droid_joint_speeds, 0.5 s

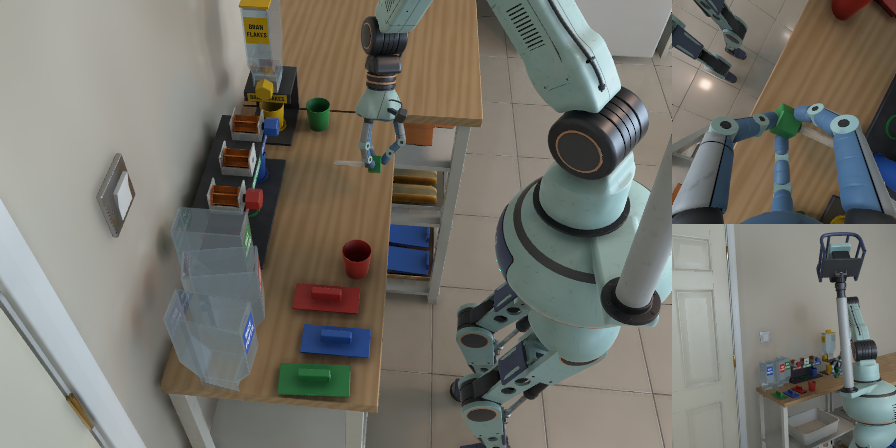R joints 37 34 115 33 48 -65, 343 -166 898, 0 43 -90, 100 0 0, 26, tips 0 -16 144, 22 9 147, -22 9 146. Torso joints 302. Base. Camera 317 843 1878, 7 -64 -76, -99 -10 -1

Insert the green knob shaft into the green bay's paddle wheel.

[-0.62, -0.39, -0.02, -0.54, -0.19, 1.10, 0.92, 0.000, 0.000, 0.000, 0.000, 0.000, 0.000, 0.000, 0.000, 0.000, 0.000, 0.000, 0.000, 0.000]
